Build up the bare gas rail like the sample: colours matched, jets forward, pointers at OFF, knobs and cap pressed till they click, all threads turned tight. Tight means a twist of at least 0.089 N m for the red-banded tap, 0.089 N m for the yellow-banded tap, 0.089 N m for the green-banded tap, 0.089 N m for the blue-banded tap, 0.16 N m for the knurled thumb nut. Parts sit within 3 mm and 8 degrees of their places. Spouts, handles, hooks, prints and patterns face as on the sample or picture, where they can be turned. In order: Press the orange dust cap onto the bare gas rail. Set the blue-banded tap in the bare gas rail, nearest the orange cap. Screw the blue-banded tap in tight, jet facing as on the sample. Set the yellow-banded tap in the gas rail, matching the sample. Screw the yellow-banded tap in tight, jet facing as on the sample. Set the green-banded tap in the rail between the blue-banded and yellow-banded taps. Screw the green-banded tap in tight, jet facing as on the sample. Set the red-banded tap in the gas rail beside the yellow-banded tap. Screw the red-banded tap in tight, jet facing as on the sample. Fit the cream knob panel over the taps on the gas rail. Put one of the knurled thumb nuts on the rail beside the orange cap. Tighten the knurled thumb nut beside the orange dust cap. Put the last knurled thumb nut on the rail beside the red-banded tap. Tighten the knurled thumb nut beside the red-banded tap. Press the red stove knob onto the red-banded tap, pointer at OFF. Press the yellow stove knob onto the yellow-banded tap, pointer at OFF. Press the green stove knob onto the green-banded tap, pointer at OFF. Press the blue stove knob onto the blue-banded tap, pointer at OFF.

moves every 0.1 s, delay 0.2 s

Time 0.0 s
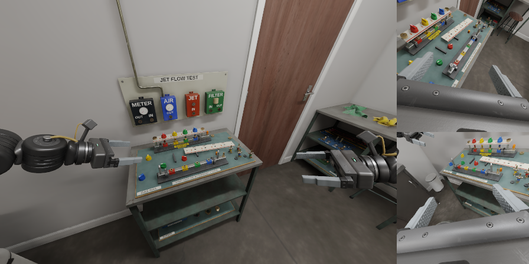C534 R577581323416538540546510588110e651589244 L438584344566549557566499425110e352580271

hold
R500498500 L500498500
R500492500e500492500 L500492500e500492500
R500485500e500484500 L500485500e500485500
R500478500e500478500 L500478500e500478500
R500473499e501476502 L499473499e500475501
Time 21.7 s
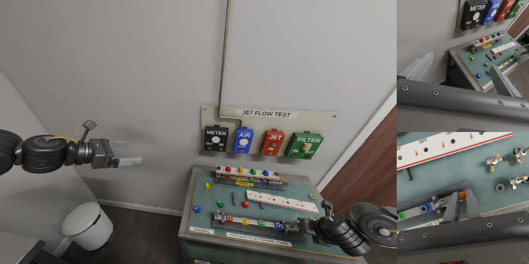C534 R608663313512589544597499475014e654565264 L438585344566549558566499425110e352581272

R500505499
hold
hold
R500503500499500501490
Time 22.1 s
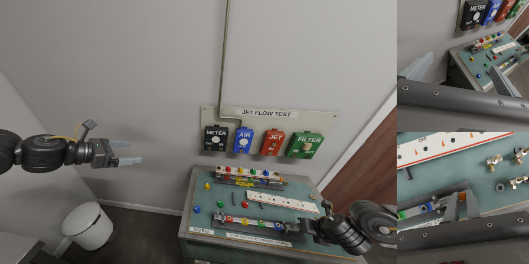C534 R608662313511590542597500475014e653565263 L438584344566549558566499425110e352581271

R500500499
R500499499
R500498499
hold
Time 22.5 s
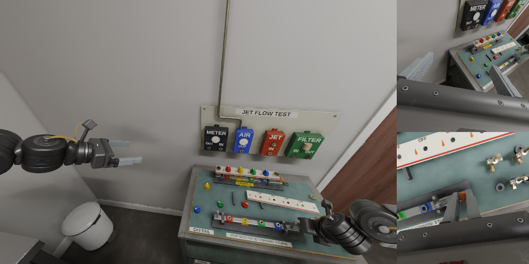C534 R607662312511590542597500475014e653565263 L438584344566549557566499425110e352581271

hold
R500498499500500500500
hold
hold
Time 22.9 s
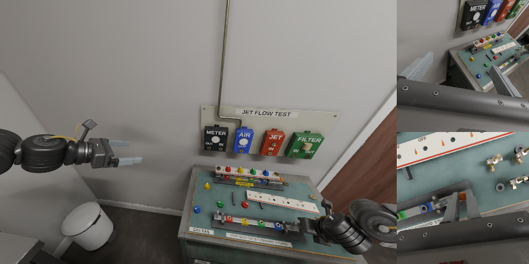C534 R607662312511590541597500475014e653565263 L438584344566549557566499425110e351581271

hold
R500498499500500500510
R500498499500500500509
hold
hold
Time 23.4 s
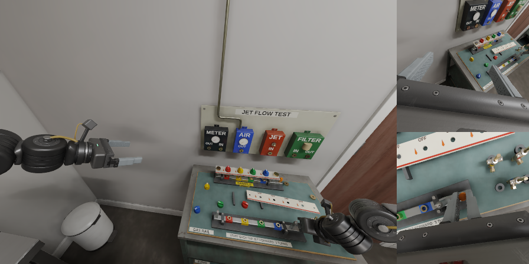C534 R607662312511591541597500475014e653565263 L438584344566549557566499425110e351581271

R500496500
R501489500
R507483500498499501524
R519480498494499502500
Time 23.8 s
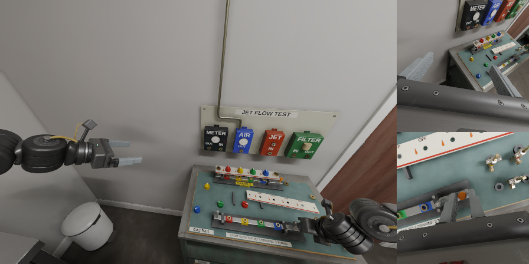C534 R608662312511590541597500475023e653565263 L438584344566549557566499425110e352581271

R532486495487497502500
R541497492480496504500
R544505491476495505500
R544507491476495505500
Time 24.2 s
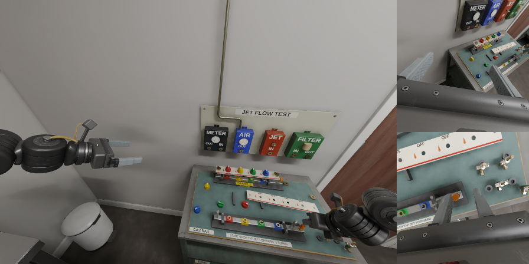C534 R615655311508594533597500478047e655562255 L438584344566549557566499425110e352581271

R536507493481495503500
R523507495490497501500
R511506498496499500500
R504503498
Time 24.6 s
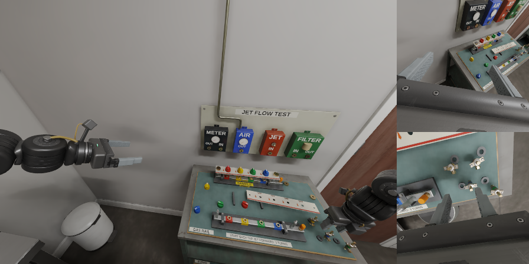C534 R630657308500600506599501484047e654561256 L438584344566549557566499425110e351581271

hold
R500500500
hold
R500504501
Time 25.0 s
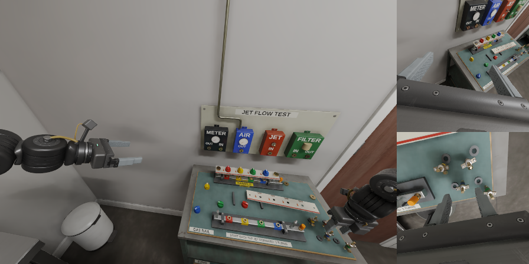C534 R635658307500600499599500485047e654562257 L438584344566549557566499425110e352581271

R499510500501501500500
R500516500
R500518500
R500516501
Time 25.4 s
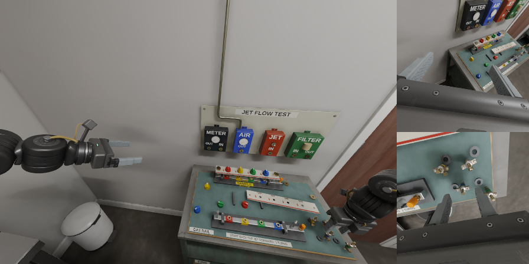C534 R635660307500600500599500485047e654562258 L438584344566549557566499425110e352581271

R500514500
R500510500
R500506500
R500503500500500500475
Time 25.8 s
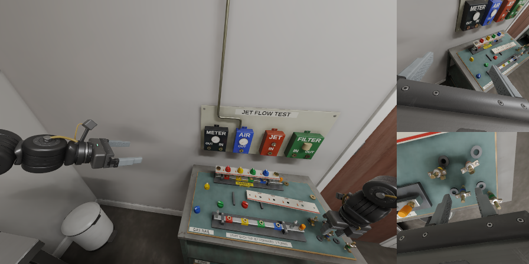C534 R635667307500600500599500484047e653563260 L438584344566549557566499425110e351581271

R500502499
hold
hold
hold
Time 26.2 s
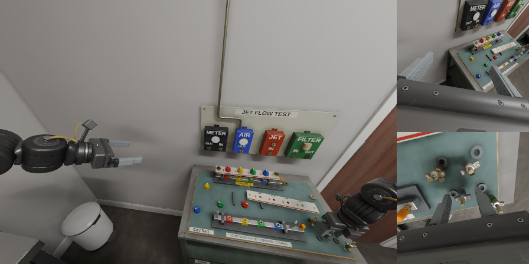C534 R635669307500600500599500484041e653563261 L438584344566549557566499425110e352581271

hold
R499495500
R498487499500500500490
R488481496
R472477491
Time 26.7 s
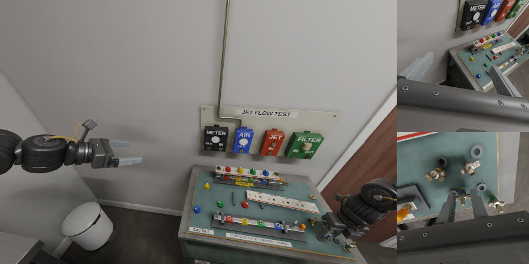C534 R634669307500600500599500484029e653563261 L438584344566549557566499425110e351581271

R456477487
R446478485500499500500
R442480492
R441481502e488500546
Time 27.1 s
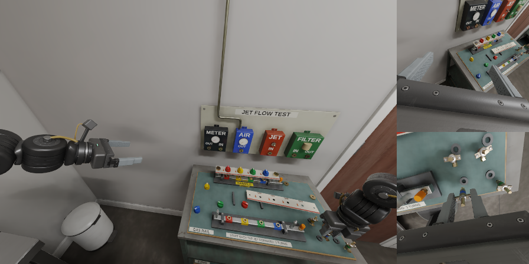C534 R624660304500600501599500484029e654562259 L438584344566549557566499425110e351581271

R443481515e480497561
R446481527499499500500
R453490530e470492563
R462503526e471495551
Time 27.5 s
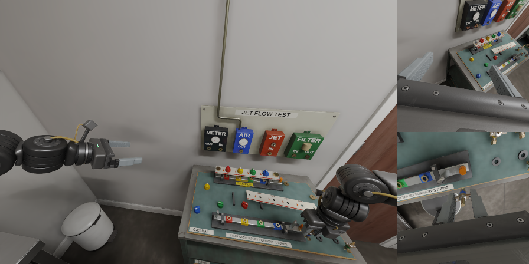C534 R604653303500600501599500485029e649562276 L438585344566549558566499425110e351581271

R475514517
R488519508
R497516502
R501508500
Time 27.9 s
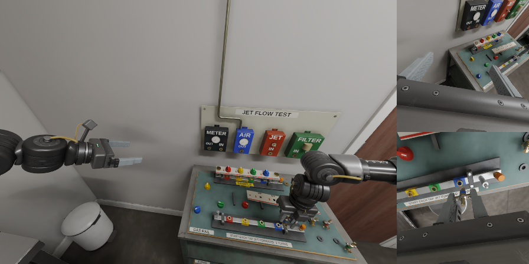C534 R585652315500600500599499486029e638561296 L438585344566549557566499425110e352581271

hold
hold
hold
hold
